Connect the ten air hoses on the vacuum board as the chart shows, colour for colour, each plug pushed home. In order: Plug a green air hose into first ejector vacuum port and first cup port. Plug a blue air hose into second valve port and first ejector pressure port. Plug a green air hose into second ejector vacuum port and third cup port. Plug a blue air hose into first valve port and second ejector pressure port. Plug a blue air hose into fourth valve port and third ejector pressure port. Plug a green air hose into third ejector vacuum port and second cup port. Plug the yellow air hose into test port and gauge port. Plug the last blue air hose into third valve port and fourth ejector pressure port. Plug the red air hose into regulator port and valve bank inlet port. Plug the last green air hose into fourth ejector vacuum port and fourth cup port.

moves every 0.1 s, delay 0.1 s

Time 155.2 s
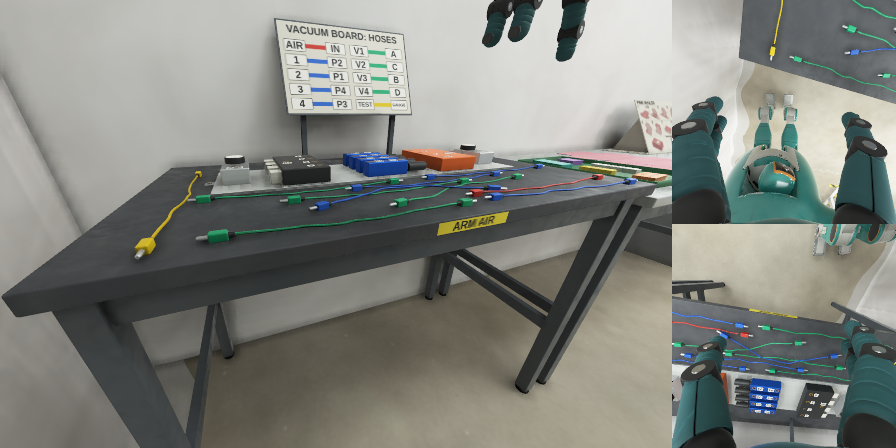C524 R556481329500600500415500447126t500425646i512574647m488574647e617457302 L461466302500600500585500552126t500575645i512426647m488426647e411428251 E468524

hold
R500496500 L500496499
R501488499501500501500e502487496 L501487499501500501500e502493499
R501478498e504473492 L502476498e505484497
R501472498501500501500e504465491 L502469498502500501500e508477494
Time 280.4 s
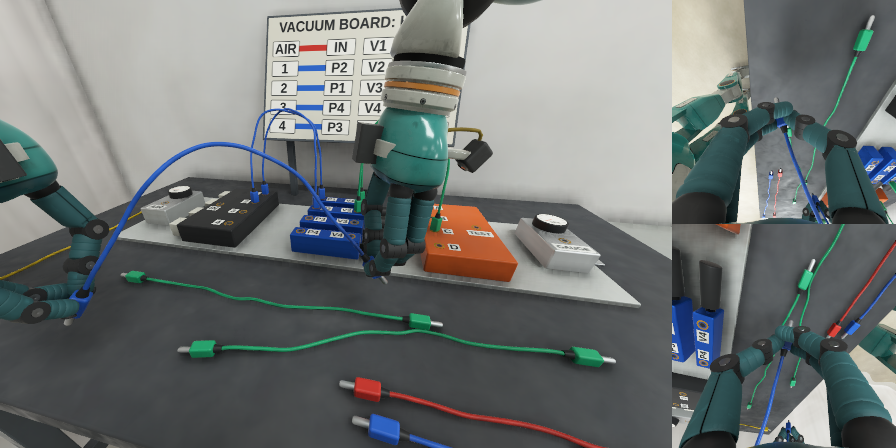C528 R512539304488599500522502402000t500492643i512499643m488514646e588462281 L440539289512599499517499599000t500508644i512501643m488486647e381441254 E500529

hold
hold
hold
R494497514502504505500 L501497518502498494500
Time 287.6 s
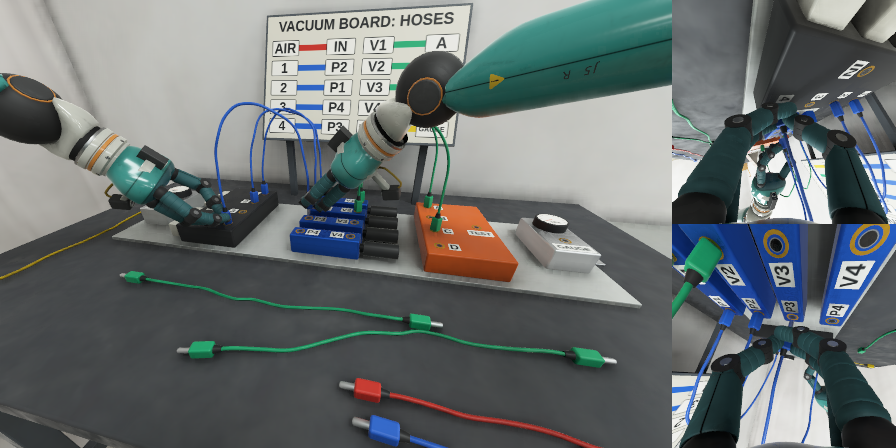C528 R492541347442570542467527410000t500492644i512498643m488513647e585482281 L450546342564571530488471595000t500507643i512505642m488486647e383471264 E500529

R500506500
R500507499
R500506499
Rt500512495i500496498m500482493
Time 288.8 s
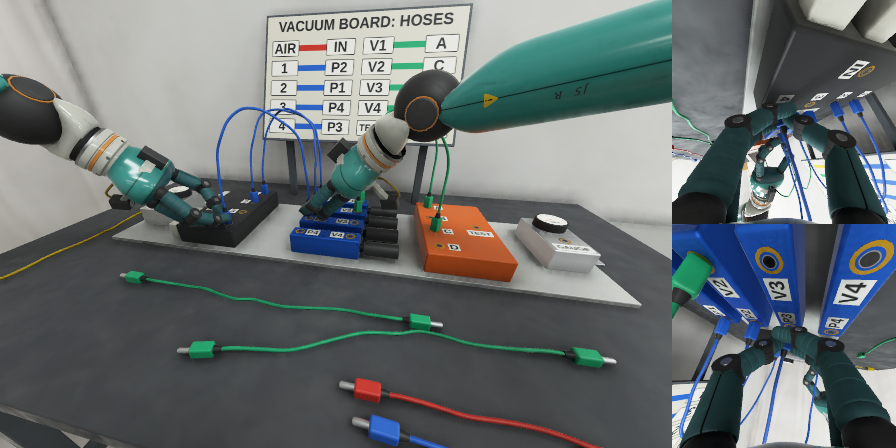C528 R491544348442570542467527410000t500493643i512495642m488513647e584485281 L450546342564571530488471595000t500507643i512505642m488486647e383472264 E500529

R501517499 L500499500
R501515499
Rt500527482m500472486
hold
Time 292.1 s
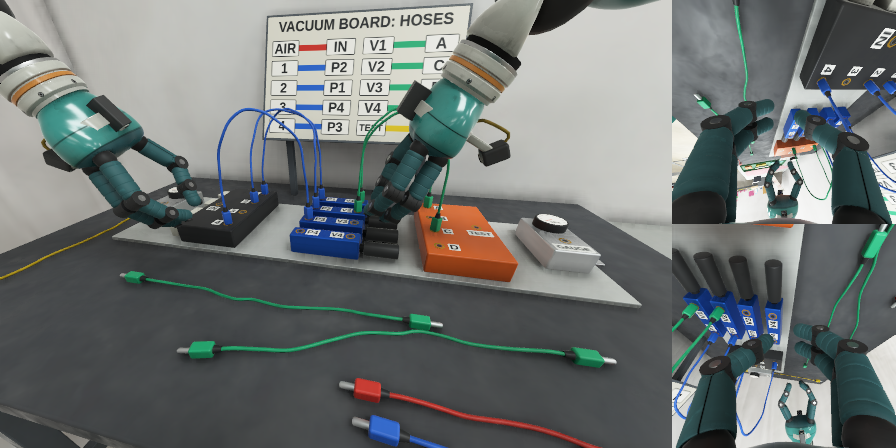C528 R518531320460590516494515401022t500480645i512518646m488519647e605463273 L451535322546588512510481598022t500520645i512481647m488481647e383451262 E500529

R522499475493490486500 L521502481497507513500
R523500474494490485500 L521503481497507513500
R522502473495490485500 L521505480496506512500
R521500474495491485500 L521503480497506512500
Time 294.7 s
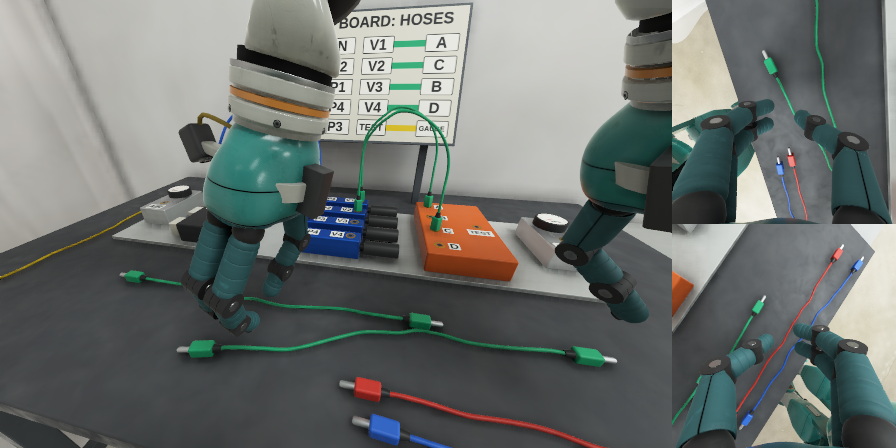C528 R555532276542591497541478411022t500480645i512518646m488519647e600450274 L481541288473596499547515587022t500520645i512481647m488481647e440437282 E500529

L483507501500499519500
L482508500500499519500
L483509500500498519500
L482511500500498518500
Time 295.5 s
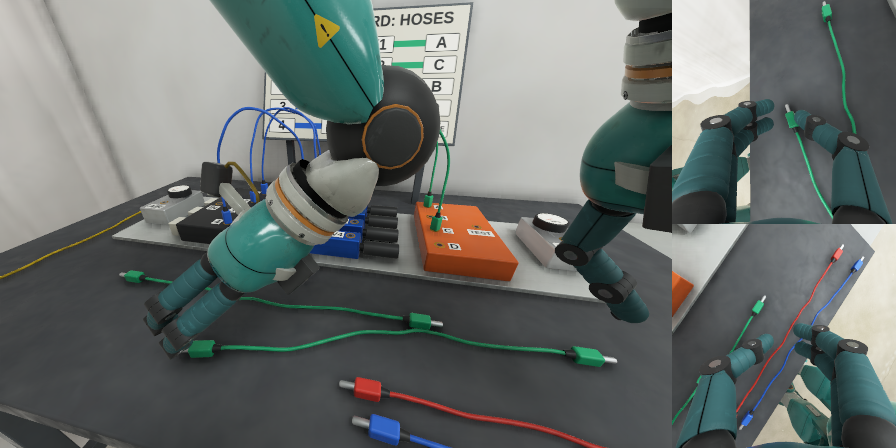C528 R555532276542591497541478411022t500480645i512518646m488519647e600450274 L466548289429571497531535588022t500520645i512481647m488481647e460449284 E500529

hold
L500511500500502500500
L500521501500503500500
L500522500
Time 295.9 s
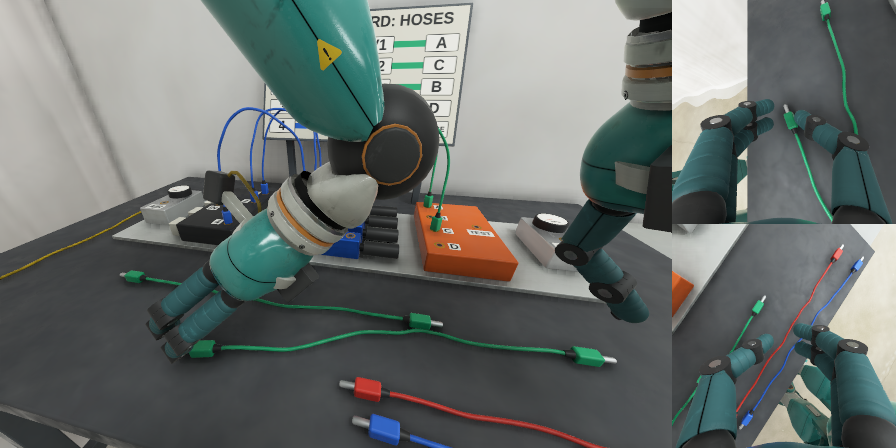C528 R555532276542591497541478411022t500480645i512518646m488519647e600450274 L466553289429571499533535587022t500520645i512481647m488481647e462452284 E500529

L500516501t500497500i500504500m500504500
L500510500t500496500i500505500m500505500
L500505500t500496500i500505500m500505500
L500504499t500497501i500505500m500505500
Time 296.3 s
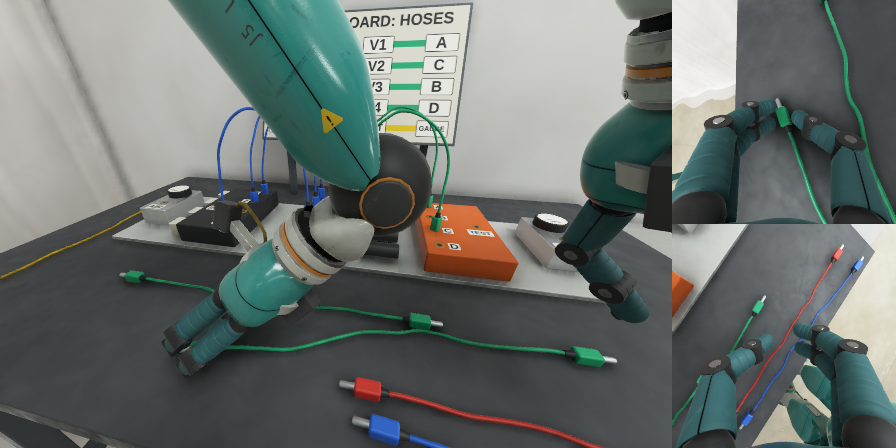C528 R555532276542591497541478411022t500480645i512518646m488519647e600450274 L467557289429571499534535587014t500516644i512485647m488484647e463456284 E500529

L499504499t500498501i500505500m500505500
Lt500498501i500505500m500505500
L499504498t500503501i500506500m500500499
Li500506500m500500499
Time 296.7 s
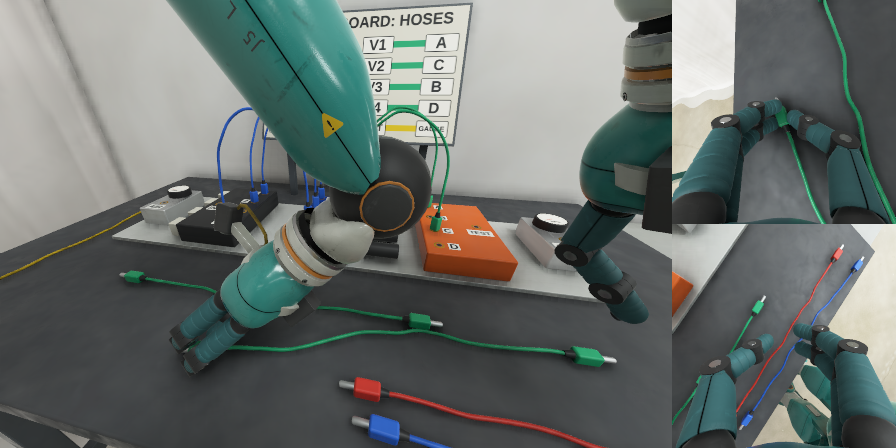C528 R555532276542591497541478411022t500480645i512518646m488519647e600450274 L467557289429571500534534588005t500512644i512491647m488487647e463456284 E500529

Lt500497499i500504498m500507498
Lt500484493i500512493m500517493
Lt500473485i500521488m500525488
Lt500471482i500522487m500527486
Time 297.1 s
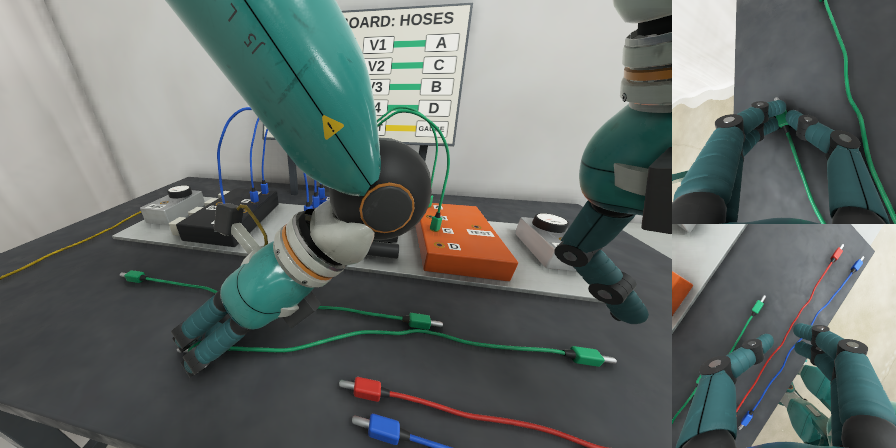C528 R555532276542591497541478411022t500480645i512518646m488519647e600450274 L466557289429570499534535587000t500510644i512497644m488488646e463456284 E500529

Lt500474483i500515491m500528485
R500500501 L499501499t500475484m500529485
R502504504500502497500 L500494498500500496500
R505509508500504493500 L501487499500500492500t500476485
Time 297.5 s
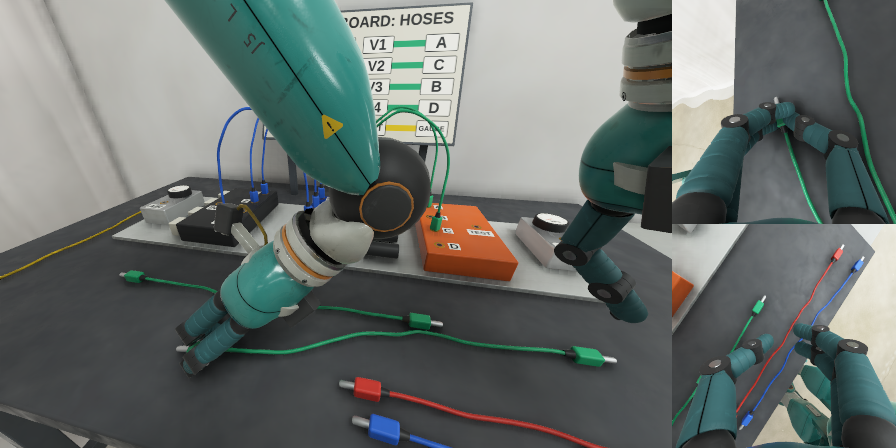C528 R556532277544590497540478411022t500480645i512518646m488519647e599451274 L467557289431572499535535587000t500507642i512503641m488487647e461455285 E500529

R506511511500504491500 L502485501500500487500t500478487i500511494m500529486e479473499
R507512513499504491500 L503488500500500484500t500483491i500507496m500524488e472474499
R508512513499505491500 L504490500500500483500t500489495i500503499m500520491e467478499
R508512512499505491500 L503492500499500482500t500492497i500500501m500517493e464482499
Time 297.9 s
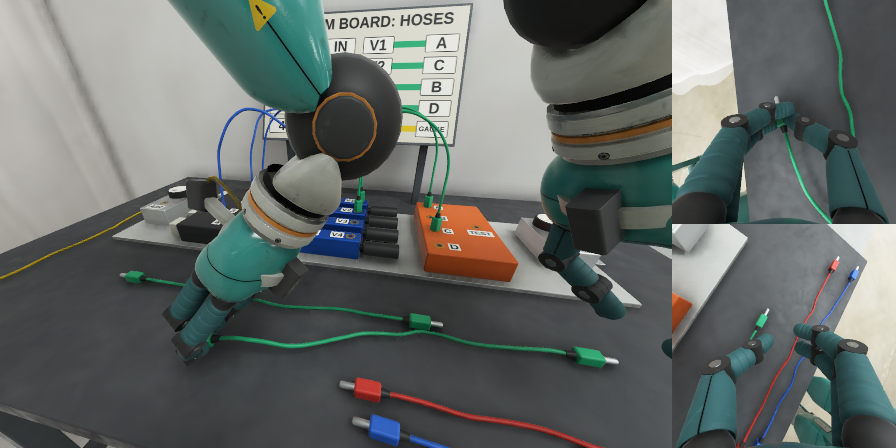C528 R559537282555583492530472409022t500480645i512518646m488519647e594455278 L468552289448585499541526587000t500508643i512502642m488487647e450445284 E500529

R507512512499505490500 L504491500500500482500i500501500e463484497
R507515513499505490500 L503491500500500482500e462487496
R507519513499504490500 L503491500499500482500
R508521512499504491500 L503491500499500483500
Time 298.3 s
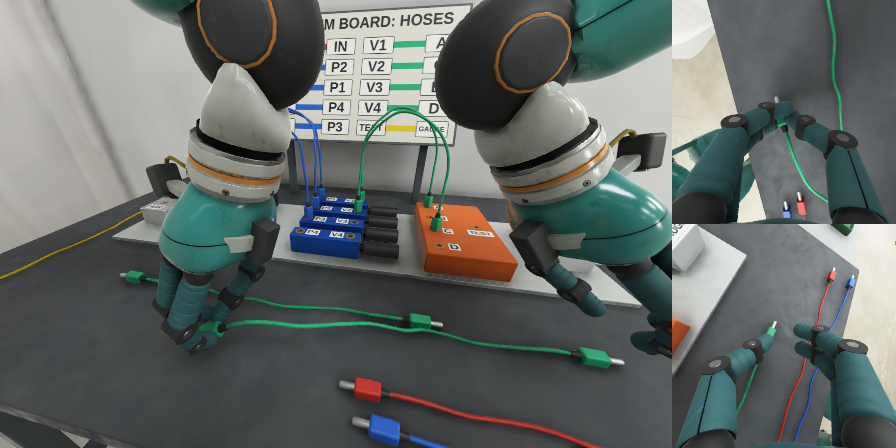C528 R562542287564575487520467408022t500480645i512518646m488519647e589459281 L470549289469595499546516587000t500509644i512501643m488487647e438439283 E500529

R505514508499503495500 L502493500500500489500
R502505503500501498500
hold
hold
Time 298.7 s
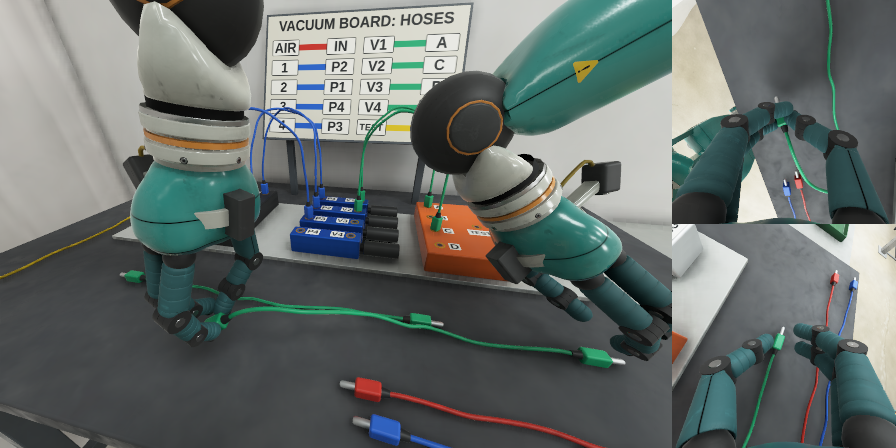C528 R564547289569571484514465407022t500480645i512518646m488519647e584464283 L471546289482598498548510587000t500509644i512501643m488487647e428437281 E500529

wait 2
L500501500
R499500500 L499501500
L499501500
hold
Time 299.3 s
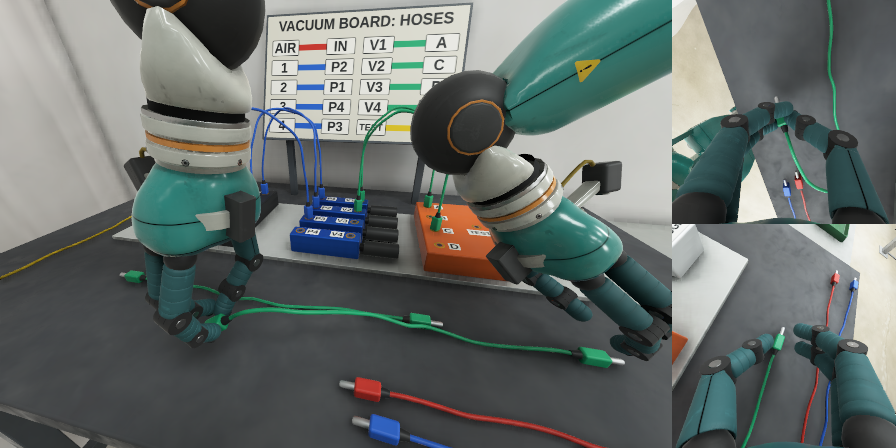C528 R564547289569571484515465407022t500480645i512518646m488519647e584464283 L471547289482598498548510587000t500509644i512501643m488487647e428437281 E500529

hold
R503511499500498500500
R505521498500496500500
R504522498
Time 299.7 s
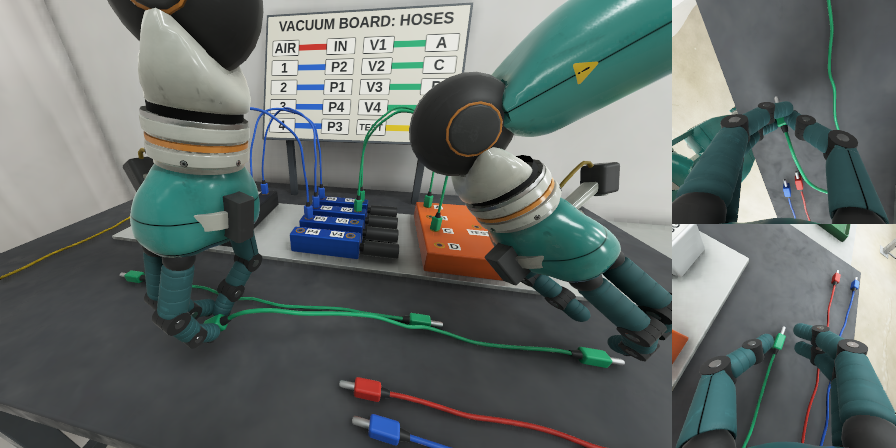C528 R565550289569571485516465408022t500480645i512518646m488519647e584467283 L471547289482598498548510587000t500509644i512501643m488487647e428438282 E500529

R501517500500498500500t500504500i500497500m500496500
R500511500t500505500i500496500m500495500
R500505499t500505500m500495500
R500504499t500504501i500496501m500495500 Lt500490496i500503499m500518493
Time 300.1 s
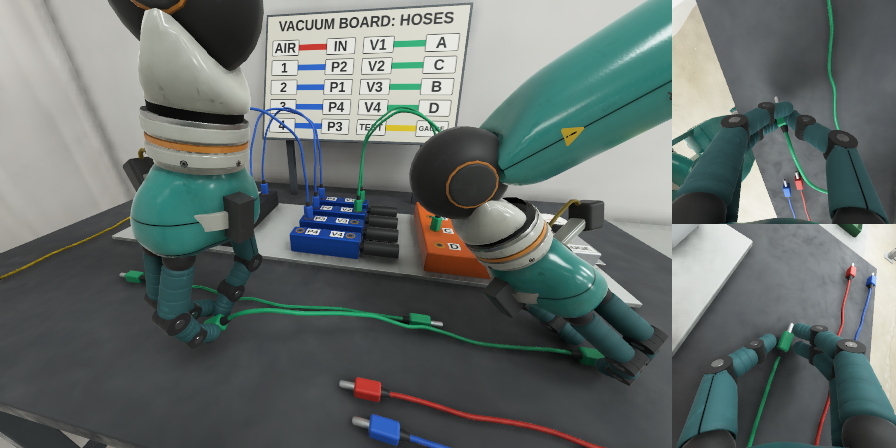C528 R565555289570570487519465408014t500485645i512516646m488516647e583470283 L471547289482598498548510587000t500509644i512501643m488487647e428438281 E500529

R501504499t500503501i500496501m500495500
Rt500503501i500495500m500498500
Rt500497501i500494500m500499500
Ri500494499m500499499 Lt500488495m500518492
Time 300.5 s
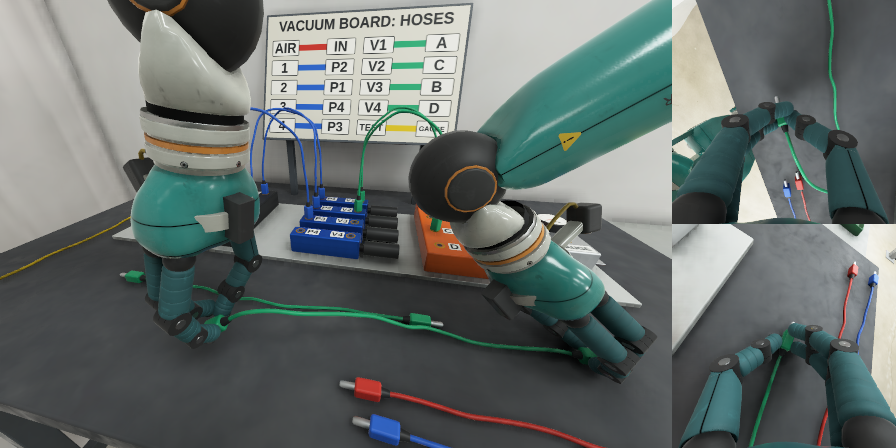C528 R565556289570570488519465408006t500490645i512512647m488514647e583470283 L471547289482598498548510587000t500509644i512502643m488487648e428438281 E500529

Ri500494500
R501503499t500505499i500496498m500493498
Rt500518492i500488493m500483493
Rt500528483i500479487m500475488
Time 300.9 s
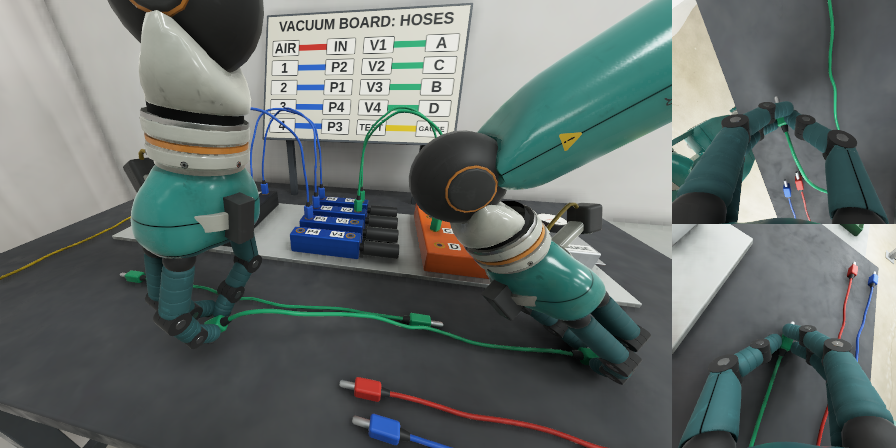C528 R565556289570570487519465408003t500490644i512507646m488514647e583470283 L471547289482598498548510587000t500509644i512502643m488487648e428438282 E500529

Rt500529481i500477487m500473486
Rt500526483i500484491m500471485
R500498499500500502500t500525484m500470485
R499490499501500505500
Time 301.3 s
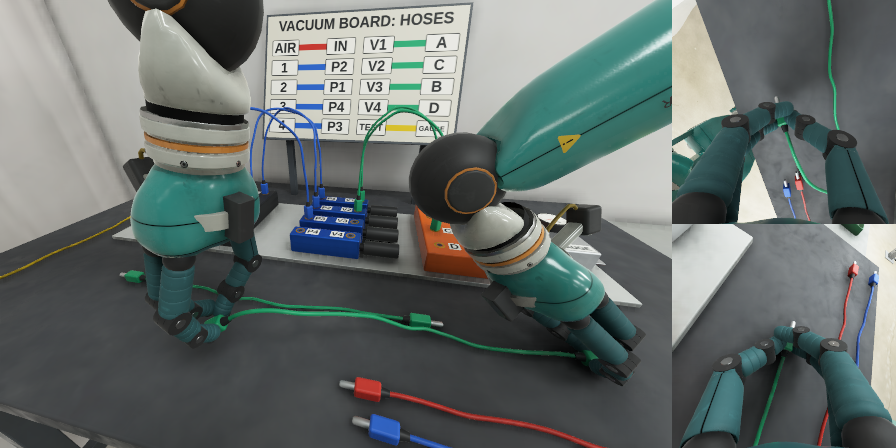C528 R565556289570571487519465408000t500494643i512498642m488514647e584470283 L471547289482598498548510587000t500509644i512502643m488487648e428438282 E500529

R498482500502501509500t500524485i500487492m500471485
R496480501502501514500t500518490i500491495m500475488 L501499501
R495483503502500517500t500513494i500496498m500479491 L502499504500498498500
R496485507502500517500t500508497i500499500m500483493 L505497509500495495500
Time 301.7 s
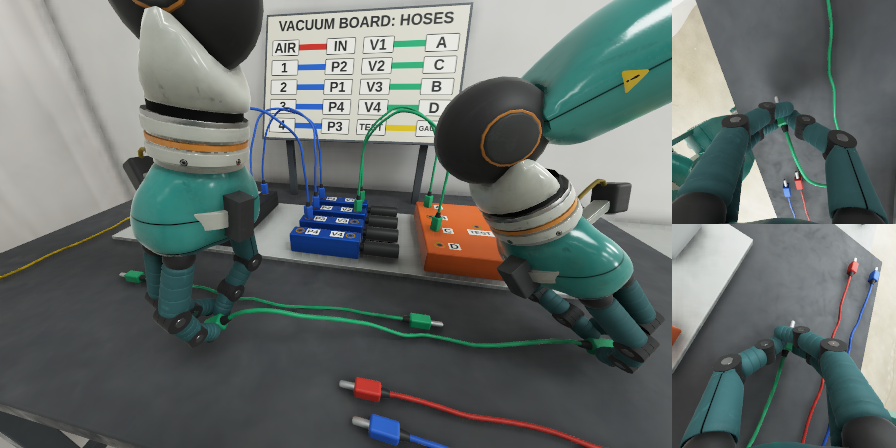C528 R564551289560579489522470407000t500494643i512498642m488515647e590464281 L471547289482598498548510587000t500509644i512502643m488487648e428437281 E500529

R497486511503501517500t500509496 L508495514500493492500
R497488515503501518500 L510493518501491490500
R497489518502501518500 L512491521501489488500
R498489520502501518500 L513490523502488487500
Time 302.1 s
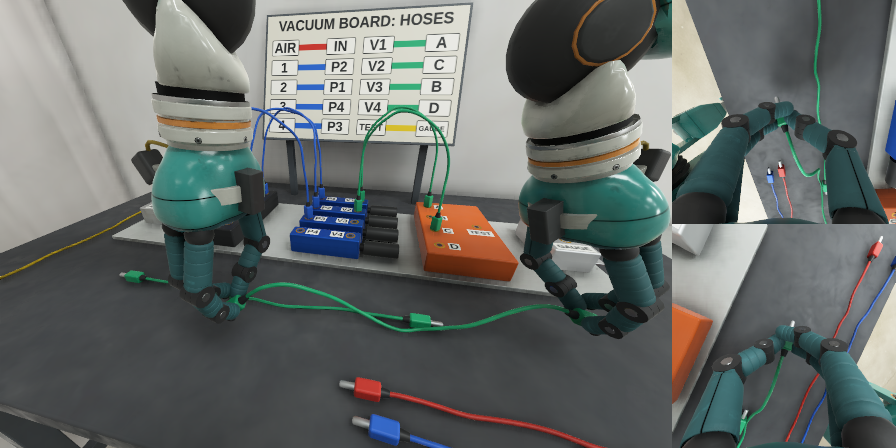C528 R562545293537592492529480406000t500493644i512499643m488514647e603458273 L475545295492600498540505592000t500509644i512502643m488487648e423438281 E500529

R497489520503501518500e521493482 L513491523502488487500
R497490520503501518500 L514491523503488488500
R498490520503501518500 L514491523504487488500
R498491519503501518500 L514492522504487487500
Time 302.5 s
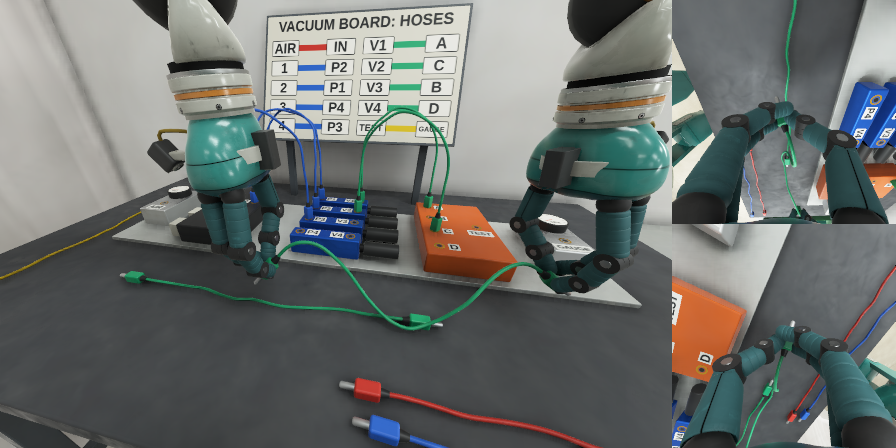C528 R560540303508600495532493405000t500493644i512499643m488514647e614457264 L482540306513599502520495598000t500509644i512502643m488487648e416441279 E500529

R499491517503501515500 L511492519504490489500
R499495509501501508500 L506495511502495494500
R499498502500500503500
R500500500
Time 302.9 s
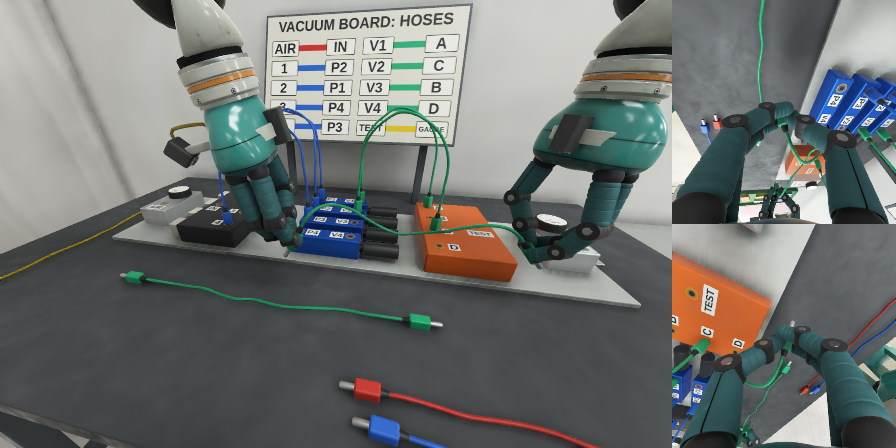C528 R559538308491600498531501405000t500493644i512499643m488514647e617457261 L486538312525597508508490599000t500509644i512502643m488487648e414442279 E500529

hold
hold
hold
hold
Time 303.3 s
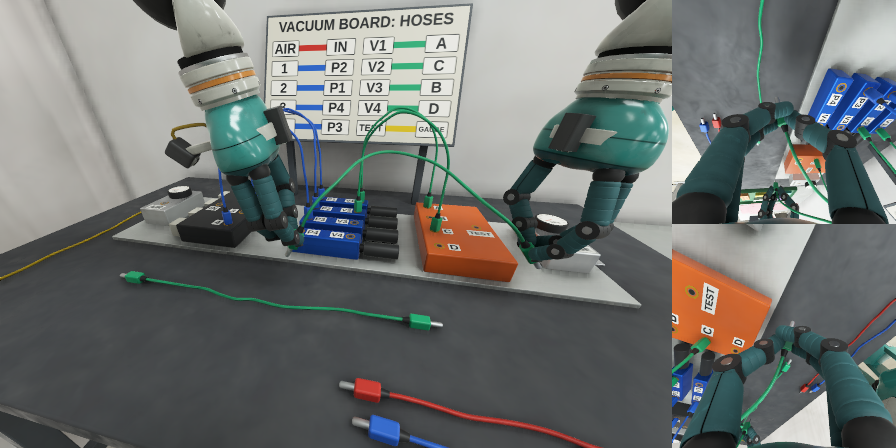C528 R559537308490600498531501405000t500493644i512499643m488514647e617457261 L486538312525597508508490599000t500509644i512502643m488487648e414442279 E500529

hold
hold
R500496515501501507500 L506496509503495496500
R499492531503501514500 L512493518505490491500
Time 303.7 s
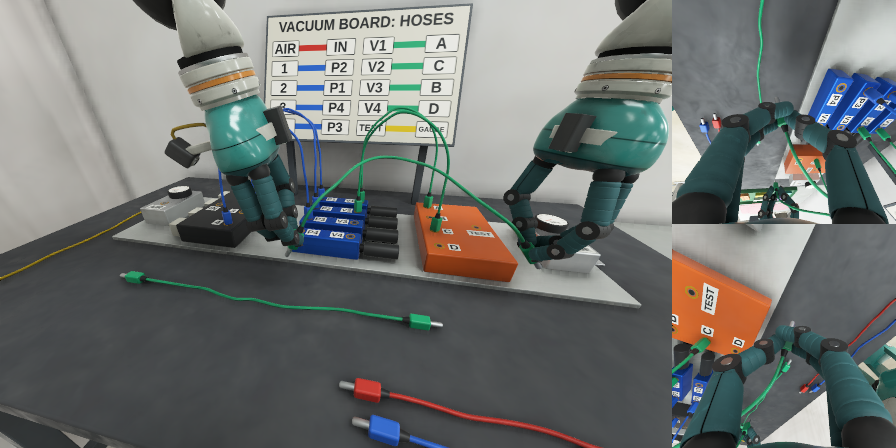C528 R559537308491600498531501405000t500493644i512499643m488514647e617457261 L486538312525597508508490599000t500509644i512502643m488487648e414442279 E500529

R498491538503501517500 L515491522506488489500
R497491538503501517500 L515492522506487489500t500489495i500503498m500519491e504495500
R497490538504501517500 L514491522507488489500
R498491538504501517500t500512494i500495498m500481492 L514491521508488490500
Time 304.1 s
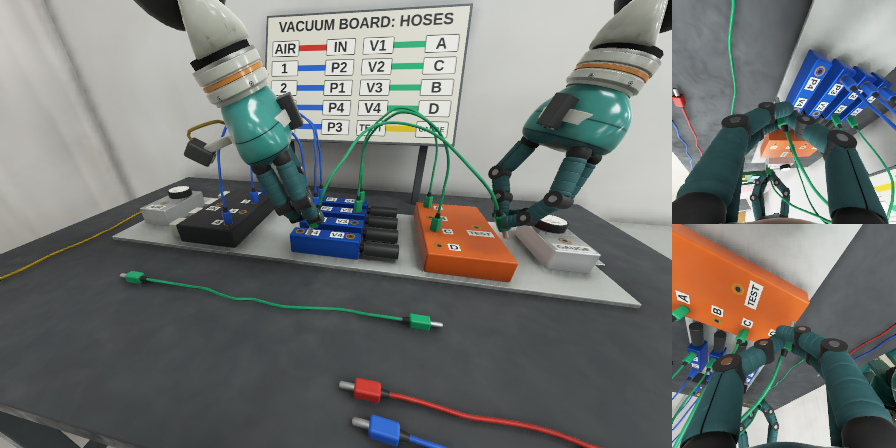C528 R558534323469595502529511405000t500493644i512499643m488514647e617462261 L492534321536591521489482598000t500509644i512502643m488487648e415441279 E500529

R498491538503502517500t500510495i500497498m500482492 L515491521508488490500
R496492537503502517500t500512494i500496498m500481492 L516493521508488490500
R492498535504501517500t500511495m500482492 L517498523509489490500
R488505531504501516500t500514493i500494497m500480491 L518505524509491491500
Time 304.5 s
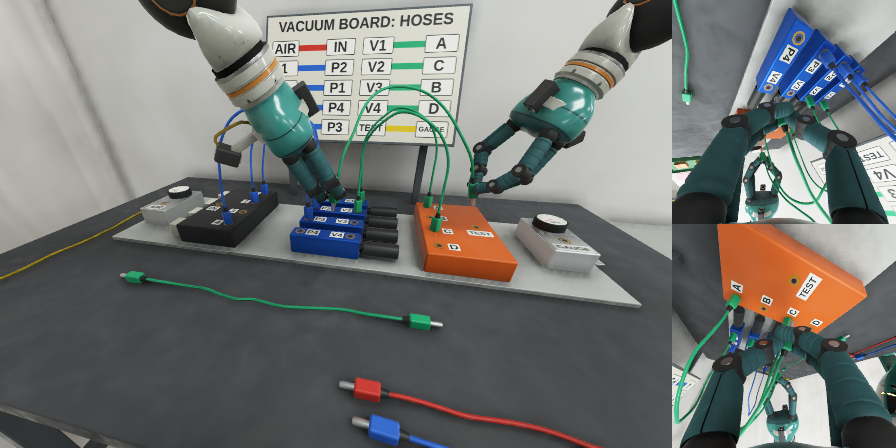C528 R556529339446584506523522405000t500493644i512499643m488514647e613469266 L499531331544582537469475592000t500509644i512502643m488487648e418440280 E500529

R484513521503501513500t500517491i500492496m500477490 L517513522508494492500t500487494i500504498m500520490
R482517510502501509500t500516492i500493496m500478490 L514517518507497494500t500484492i500507497m500523489e502537508
R488513503t500513494i500496498m500480492 L508512510t500481490i500509495m500525487e503522505
R496504501501501501500t500510496i500498499m500482493 L503504504t500482490
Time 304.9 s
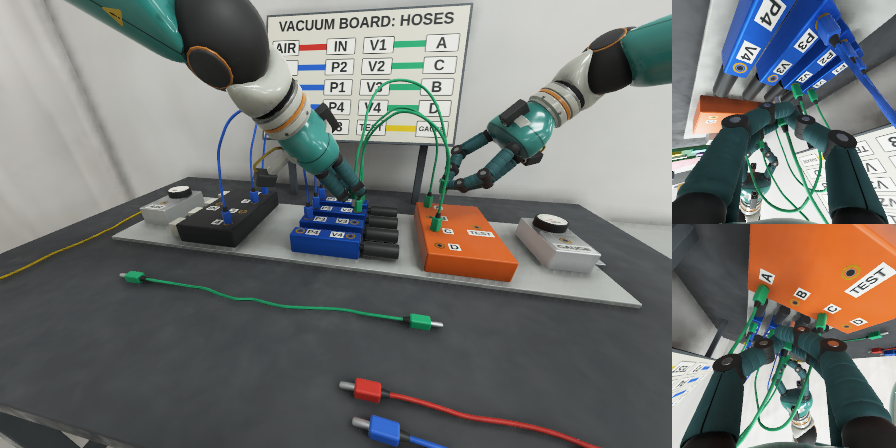C528 R548535348430571510517530406000t500493644i512498643m488514647e606481271 L507536340549571551458469585000t500509644i512503643m488488648e420456284 E500529

R500500500 Lt500485493i500505497m500522489
Rt500511495 Lt500490495i500502499m500519491
hold
hold
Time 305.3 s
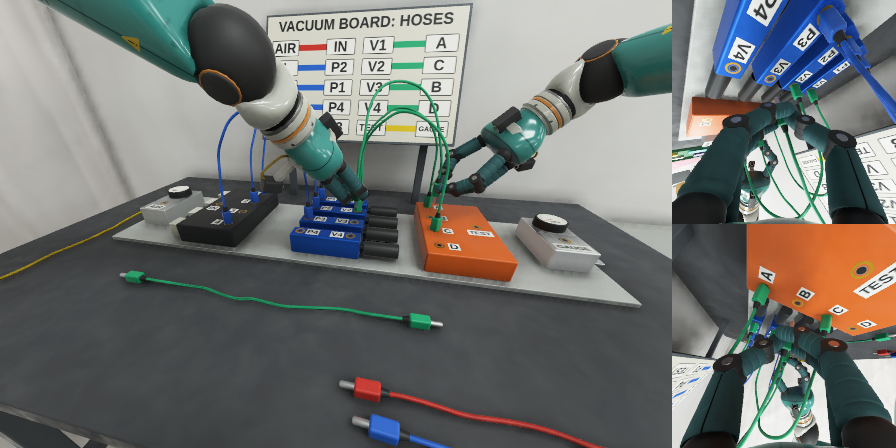C528 R548535349430570511516530406000t500492644i512499643m488514648e606481270 L507536341549571551457468585000t500509644i512503643m488488648e419456284 E500529

hold
R500510500 L499509499
R500518500 L498517499
R500516500 L498515499
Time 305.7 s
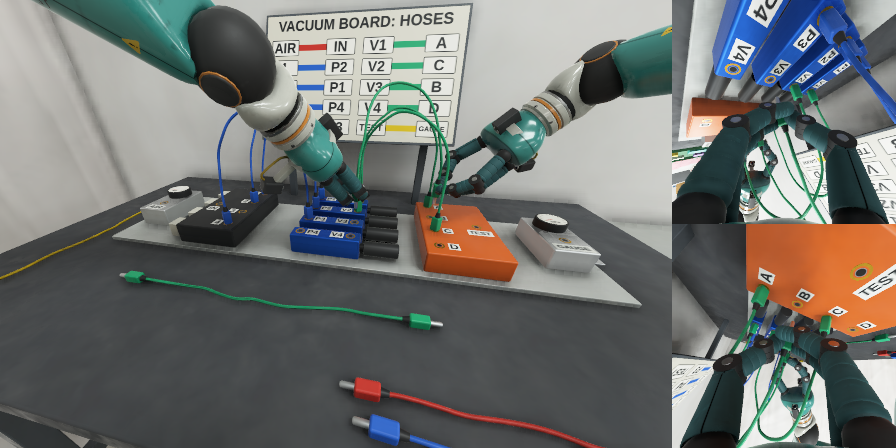C528 R548538349430571511516530406000t500492644i512499643m488514648e605483271 L507539341549571551457468585000t500509644i512503643m488488648e419460285 E500529

hold
hold
hold
R500502500 L501503500
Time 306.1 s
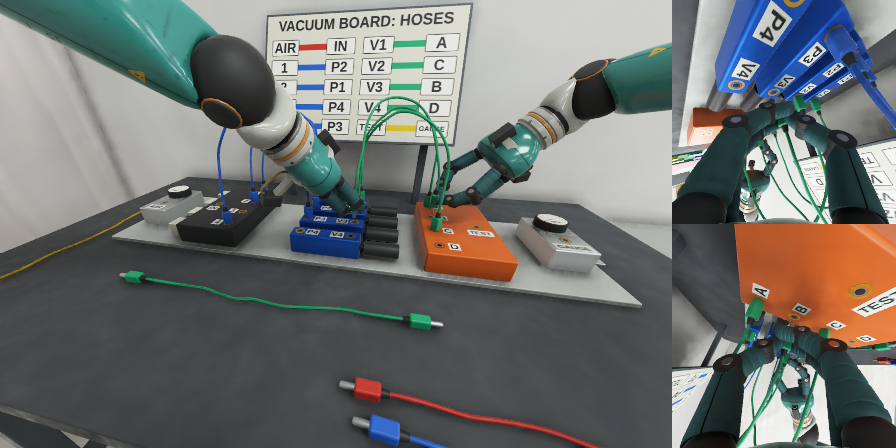C528 R548540349430571511516530406000t500492644i512499643m488514648e605484271 L506541341549571551457468585000t500509644i512503643m488488648e419461285 E500529

R500503500 L501504500
R500504500 L500505500
R500505500 L500505500
R500506500 L500507500
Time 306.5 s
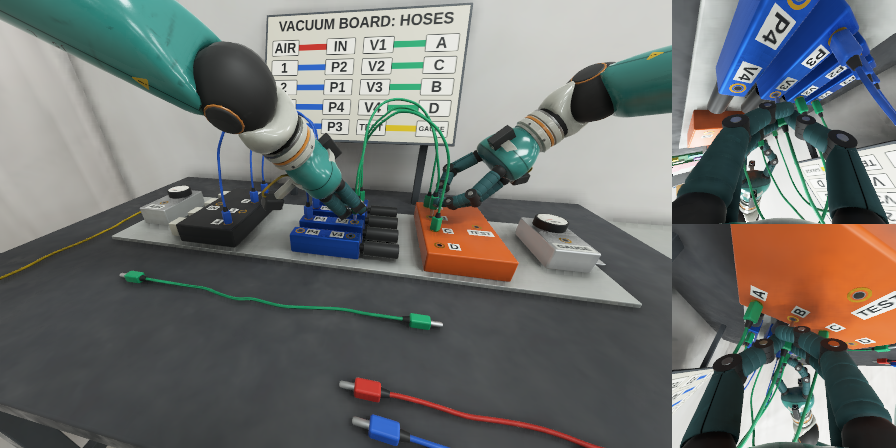C528 R548541349430571511516530406000t500492644i512499643m488514648e605484271 L507542340549571551457468585000t500509644i512503643m488488648e419463285 E500529

R500506500 L500506500e501503500
R500504500 L500504500e501501500
R500503500 Lt500485493i500505497m500521490e501501500
Rt500515493i500494497m500479491 Lt500482491i500507496m500524488
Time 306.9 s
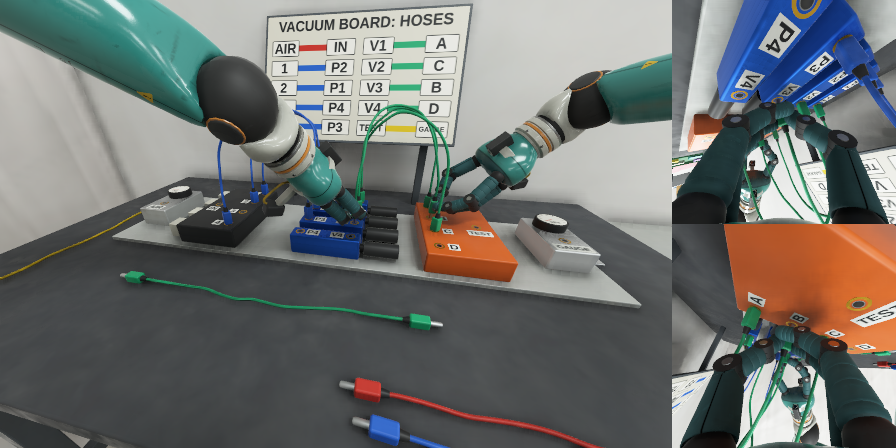C528 R548543349430570511516531406000t500492644i512499643m488514647e604486271 L507544340549571551457468585000t500509644i512503643m488488647e419464285 E500529

Rt500518491i500491496m500477489 Lt500479489i500509495m500526487
Rt500521488i500489494m500474487 Lt500477487i500511493m500529485
R500504500t500525485i500486492m500471485 L500504500t500473483i500514491m500532482
R499508500t500527482i500485490m500468482 L500509501
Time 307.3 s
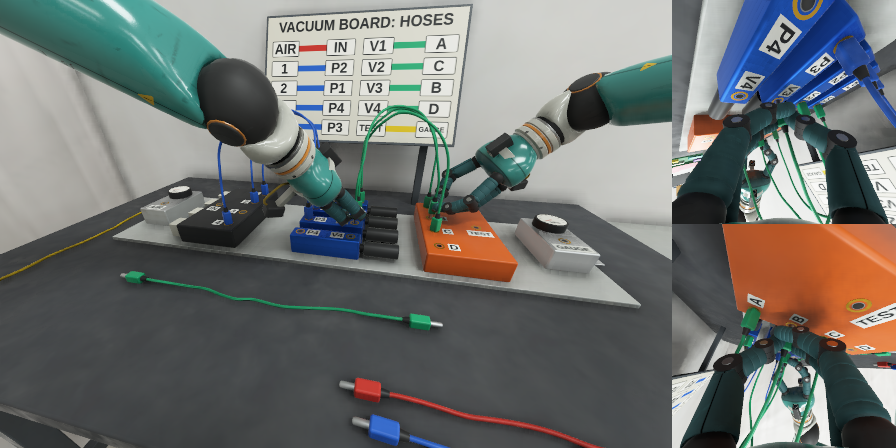C528 R548543349430570511516530406000t500493644i512497643m488514647e604486271 L507544340549571551457468585000t500508644i512504642m488488647e419464285 E500529

R499513500 L500513501
R500515500 L500516500t500474484
R500516500 L500517500
R500513500 L500513500t500472482m500530484
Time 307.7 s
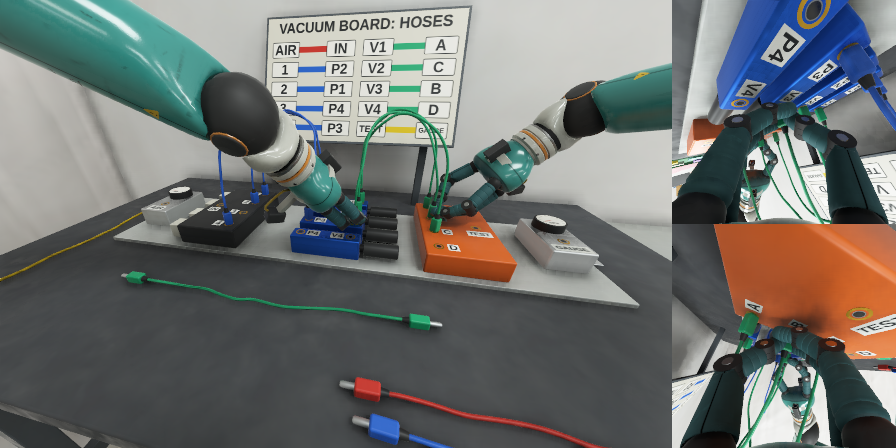C528 R548546349429570511516531406000t500494643i512496642m488514647e603488272 L507547341549570552457468584000t500508643i512505641m488488647e419468285 E500529

Rt500528482m500470485
hold
hold
R501506500 L500506500e503497502
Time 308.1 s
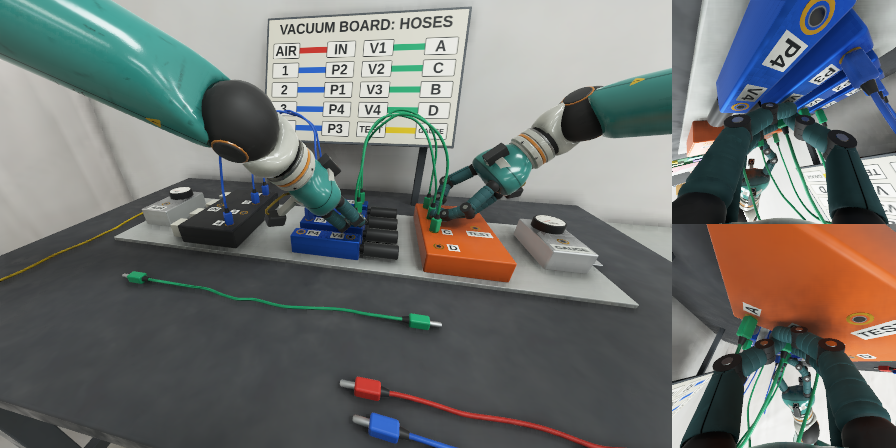C528 R548546350429569511515531406000t500494643i512496641m488514647e602488272 L507547341550569552457468584000t500508643i512505641m488488647e419469285 E500529

R501500500 L500501500e503492502
R500499500 L501499500
R500498500 L501499500
L501499500
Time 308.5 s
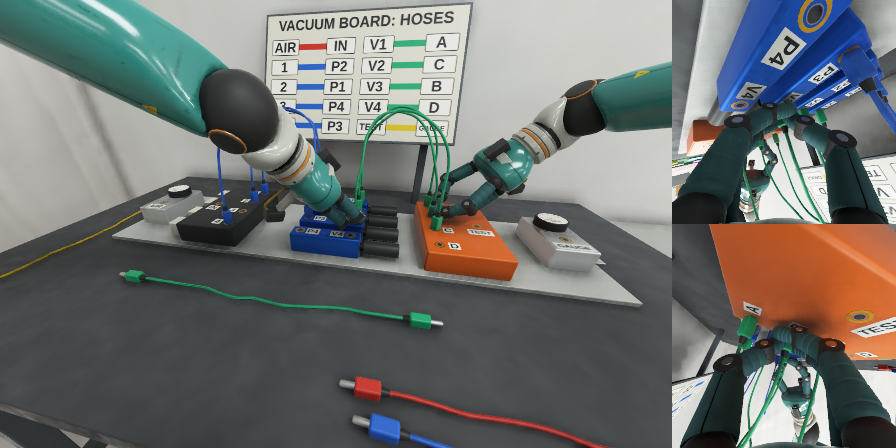C528 R548545349430570511516530406000t500494643i512496641m488514648e604486271 L507546341549571551457469585000t500507643i512505641m488488647e419466285 E500529

hold
Rt500525484i500488493m500471485 Lt500475484i500511493m500529485
Rt500520488i500492496m500475488 Lt500480488i500507496m500525488
Rt500517491i500493496m500479491 Lt500487493i500504498m500517493
Rt500506497i500497498m500493497 L500501499t500495498i500501499m500506498
